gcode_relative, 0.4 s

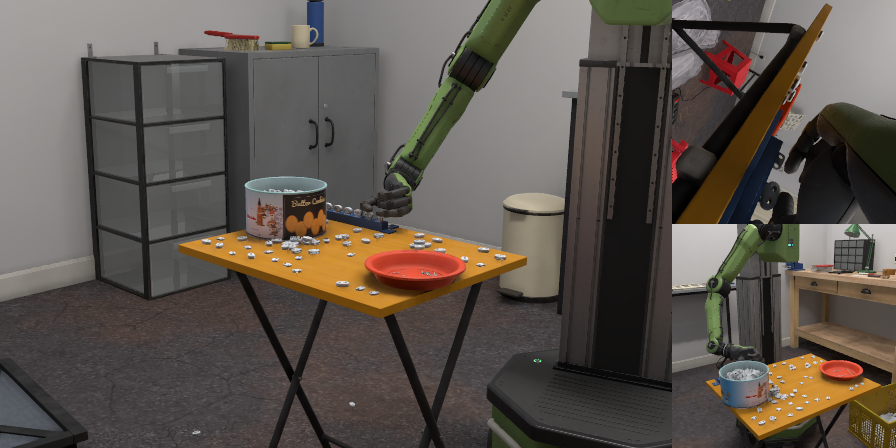R 287 -458 39, 91 -40 -13, 40 92 1, 10, tips 16 29 106, 18 65 108, 6 43 74, -10 40 66. Base. Camera 1861 289 444, -86 -45 -24, -47 88 1

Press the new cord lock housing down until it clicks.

G91 G1 X-0.4 Y-0.6 Z-3.7 A-0.2 B0.0 C-0.7 S10.2
M100 (thumb) 1.5 -0.2 1.0
